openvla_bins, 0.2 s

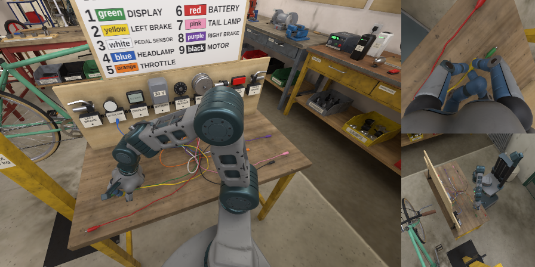R -283 225 652, -31 69 66, -36 -72 59, 3, tips 0 -11 158, 25 0 159, 0 12 157, 23 0 98. Base. Head -27 43. Camera 671, 0 -73 -69

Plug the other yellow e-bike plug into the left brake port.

128 128 128 128 128 128 0 128 128 128 128 128 128 128 128 128 128 128 128 128 128 128 128 128
